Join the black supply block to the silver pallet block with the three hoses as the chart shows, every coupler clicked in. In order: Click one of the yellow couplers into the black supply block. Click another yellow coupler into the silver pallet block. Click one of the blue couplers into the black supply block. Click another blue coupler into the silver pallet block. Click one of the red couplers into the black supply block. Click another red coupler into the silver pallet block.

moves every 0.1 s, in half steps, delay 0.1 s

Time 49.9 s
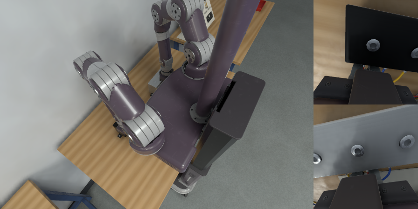C559 R505730430501600499556500583016e502603433 L448730346501600498556500583016e435605360

R500498500 L497500502
R505498494 L505498497
R510498490 L510498493
R510498490
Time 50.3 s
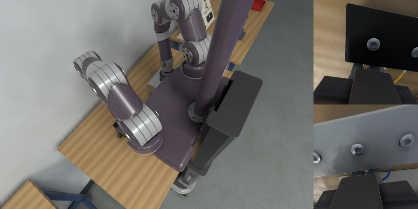C559 R505730430500600501556500583016e503603434 L448730346500600500556500583016e436606361

R510498490 L509498492
hold
hold
R505498494 L504498495
R502498496500498500514 L502498499500500500514
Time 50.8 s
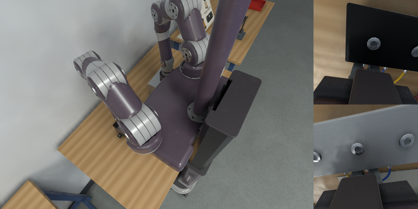C559 R505730430499600501555500583016e503603434 L448730346499600501556500583016e436606361

R501498497 L500498500
hold
hold
R499496498 L499496498
